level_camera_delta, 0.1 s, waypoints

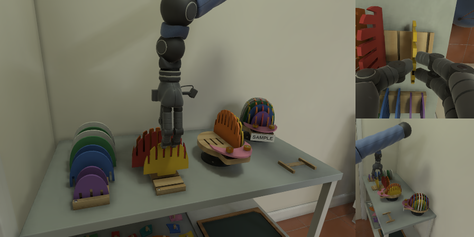R -16 269 590, 1 100 -4, 31 -4 -95, 0, tips 0 -13 176, 15 10 178, -15 10 177. Camera 1216, 2 32 95, 100 -5 0

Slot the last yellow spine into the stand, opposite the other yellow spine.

R500496500500500500500t500520490i500483492m500484493
